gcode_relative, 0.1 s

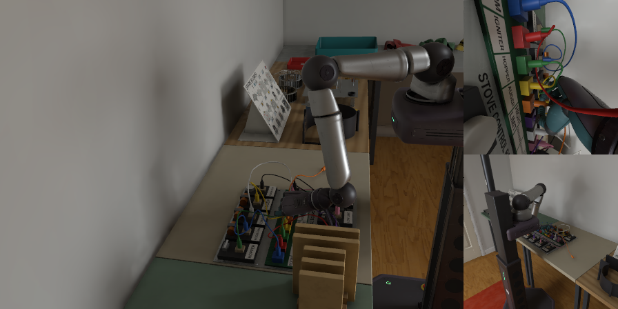R 462 173 43, 37 -63 -68, 91 40 11, 1, tips 14 35 106, 18 58 109, 6 45 63, -10 43 56, -22 42 51. Base. Camera 279 1360 885, 25 -85 -46, -97 -25 -6

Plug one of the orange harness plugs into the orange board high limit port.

G91 G1 X0.4 Y0.0 Z-0.8 A0.8 B0.6 C0.5 S0.4
